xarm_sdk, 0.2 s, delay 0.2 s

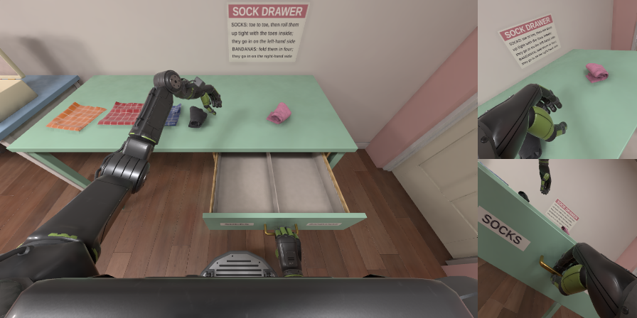R 242 -144 72, 64 0 -77, 77 1 64, 1, tips 15 39 123, 18 55 125, 5 55 126, -12 58 121, -28 53 109. L 683 96 319, 4 -37 -93, -92 36 -18, 29, tips 15 -25 124, 21 -69 125, 4 -69 126, -13 -70 122, -28 -71 109. Base. Head 0 52. Camera 97 0 721, 62 0 -79, 0 -100 0
right.set_servo_cartesian([242.4, -144.3, 71.6, 140.0, 0.3, 90.2])
right.set_gripper_position(11)
right.move_thumb(15.3, 39.0, 122.6)
right.move_index(18.5, 55.4, 124.7)
right.move_middle(5.2, 55.2, 125.7)
right.move_ring(-12.5, 58.0, 121.2)
right.move_little(-27.6, 53.0, 109.2)
left.set_servo_cartesian([683.4, 96.4, 319.1, -169.0, -19.1, -115.1])
left.set_gripper_position(259)
left.move_thumb(14.6, -24.8, 124.2)
left.move_index(21.5, -68.7, 125.1)
left.move_middle(4.0, -69.3, 125.6)
left.move_ring(-12.7, -69.6, 121.6)
left.move_little(-27.7, -71.4, 109.2)
base.move(0.0, 0.0, 0.0)
head.move(0.0, 52.0)

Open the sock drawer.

right.set_servo_cartesian([230.8, -144.1, 71.9, 140.0, -0.2, 90.0])
right.set_gripper_position(0)
right.move_thumb(18.3, 65.0, 110.4)
right.move_index(19.6, 39.8, 117.7)
right.move_middle(5.1, 44.8, 120.1)
right.move_ring(-11.6, 54.2, 119.6)
right.move_little(-26.9, 51.1, 108.2)
left.set_servo_cartesian([683.3, 96.6, 319.2, -169.0, -19.1, -115.1])
left.move_thumb(14.8, -25.3, 124.3)
left.move_index(21.4, -68.8, 125.1)
left.move_middle(4.1, -68.5, 125.5)
left.move_little(-27.7, -71.0, 109.2)
base.move(0.0, -0.1, 0.0)
